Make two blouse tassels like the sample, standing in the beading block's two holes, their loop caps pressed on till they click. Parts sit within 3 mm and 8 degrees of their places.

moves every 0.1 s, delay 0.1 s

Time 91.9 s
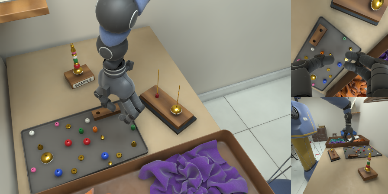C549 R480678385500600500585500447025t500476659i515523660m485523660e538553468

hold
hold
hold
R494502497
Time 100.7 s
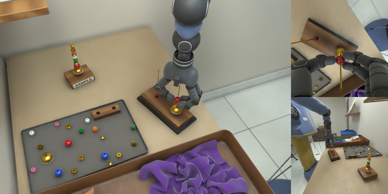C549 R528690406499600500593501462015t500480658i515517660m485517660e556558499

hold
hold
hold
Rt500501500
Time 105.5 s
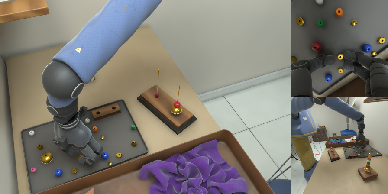C549 R448707363500600500593500462017t500480658i515519660m485519660e524574428

R502505499t500498501i500501501
Rm500502501
R501498500
hold
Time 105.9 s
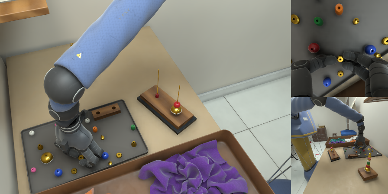C549 R448710363500600500593500462016t500480658i515518660m485518660e524576428

Rt500505500i500496500m500496500
Rt500506500i500495500m500495500
Ri500495500
Rt500504500i500495500m500495500
Rt500503500i500495500m500495500
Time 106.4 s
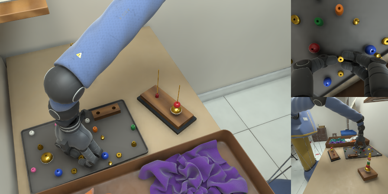C549 R448710363500600500593500462007t500485658i515515660m485515660e524576428

Rt500498500i500495500m500495500
Ri500494500m500500499
Rt500500499i500499499m500498499
Rt500504499i500500499
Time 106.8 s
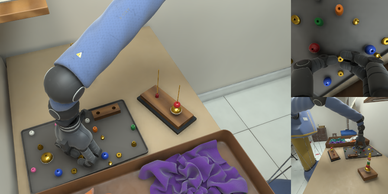C549 R448709363500600500593500462005t500484658i515510661m485512661e524575428

Rt500504499i500500499m500498499
R501498499
R501491499m500497498
R502481500
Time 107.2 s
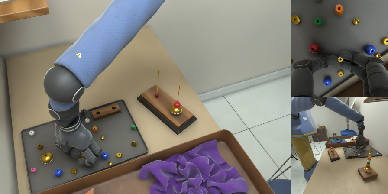C549 R448709363500600500593500462003t500485658i515510660m485513661e524575428

R504473501i500499499
R508470502e503481507
R519471508
R531474515
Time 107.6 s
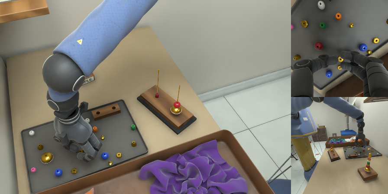C549 R450700364499600500593500462003t500486658i515510659m485512661e525568432

R539477520
R543479521
R545481521e514488540
R545481521e515487537
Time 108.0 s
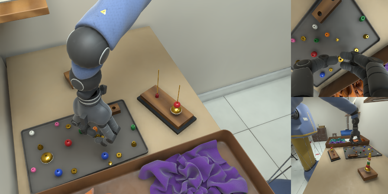C549 R468688374499600500593501462003t500486658i515510659m485512661e532558455

R544481521e517488538
R545481521e518489537
R544481521e519490536
R544481521e520490535
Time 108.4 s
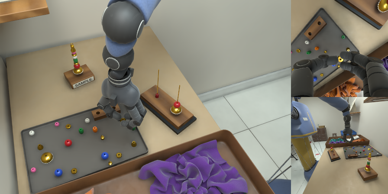C549 R487680383498600500593501462003t500486658i515510659m485512661e540551472

R545481521e521492534
R545481521e522493534
R544481521e523493533
R544481521e524494532
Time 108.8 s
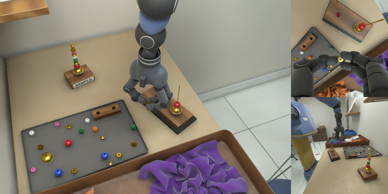C549 R504673392498600500593501462003t500486658i515510659m485512661e548548484

R543482520e524495530
R540482519e524496529
R532486515e520497524
R523491510
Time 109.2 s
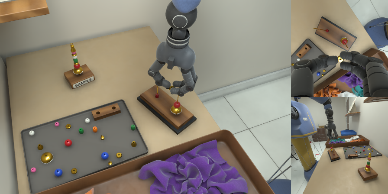C549 R523665402498600500593501462003t500486658i515510659m485512661e559545498

R512495504
hold
hold
hold
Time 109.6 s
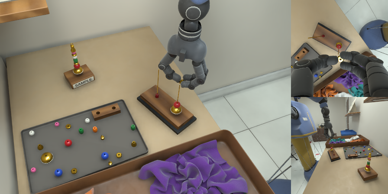C549 R529663405499600500593501462003t500486658i515510659m485512661e563544501

hold
R500501502502500500500
R498505503503500501500
R498506502503500501500
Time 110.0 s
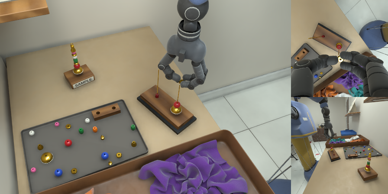C549 R528664406499600502593501462003t500486658i515510659m485512661e561544500

R500504501
R501503500
R501503499
R501503499
